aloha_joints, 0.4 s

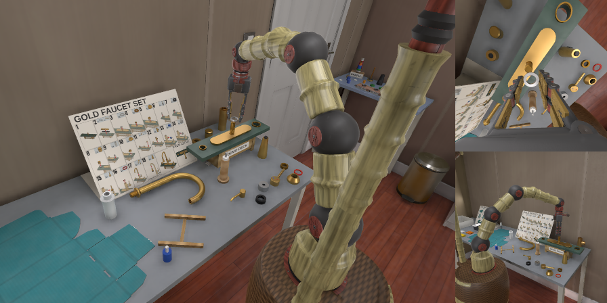R joints 22 28 15 69 1 68 -151, 672 -261 225, 0 1 -100, -78 -62 -1, 36. Torso joints 115. Base. Camera -109 563 818, 57 -59 -57, -67 -74 9
[0.391, 0.486, 0.262, 1.198, 0.010, 1.193, -2.636, 0.27, 0.115, 0.000, 0.000, 0.000]

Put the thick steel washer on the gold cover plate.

[0.393, 0.534, 0.254, 1.154, 0.004, 1.190, -2.618, 0.19, 0.115, 0.000, 0.000, 0.000]
